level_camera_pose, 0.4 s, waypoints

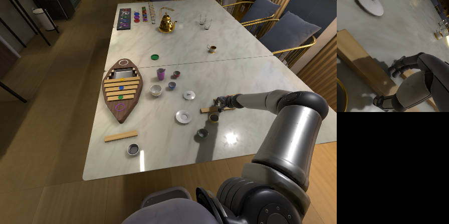R 310 658 494, 0 100 0, -15 0 99, 47, tips 12 10 104, 20 69 105, 5 70 106, -8 34 55. Base. Head -15 55. Camera 675, 0 82 57, 100 0 0
R577664373500600500485500599047t500500500i500500500m500500500r500500500 B500500500 E500500

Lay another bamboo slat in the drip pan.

R578665373500600500485500599031t502511500i498494500m498495500
